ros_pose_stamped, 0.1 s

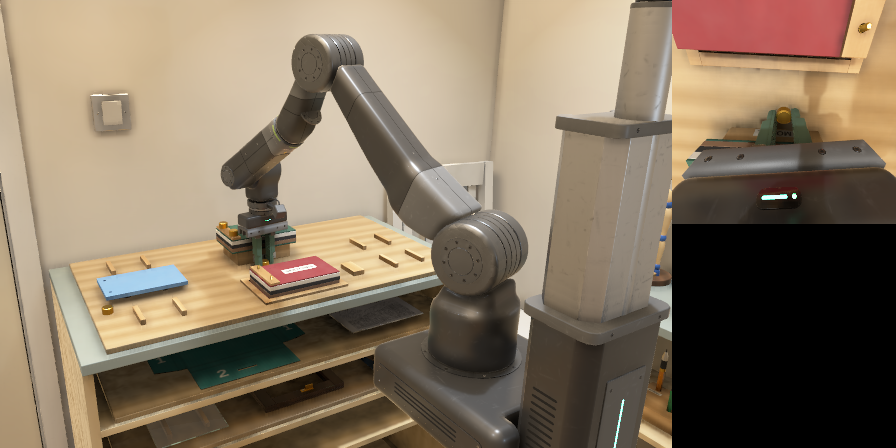R 651 116 27, 0 -1 -100, -13 99 -1, 20. Base. Camera -579 654 550, 82 -49 -31, -51 -86 1
pose: {position: {x: 0.6508, y: 0.1160, z: 0.0274}, orientation: {x: 0.066, y: -0.998, z: 0.003, w: 0.002}}
gripper: {position: 0.0204}
base: {forward: 0.0000, left: 0.0000, turn_left: 0.000}

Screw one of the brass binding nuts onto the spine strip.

pose: {position: {x: 0.6428, y: 0.1229, z: 0.0423}, orientation: {x: 0.084, y: -0.996, z: 0.003, w: 0.002}}
gripper: {position: 0.0000}
base: {forward: 0.0000, left: 0.0001, turn_left: 0.000}
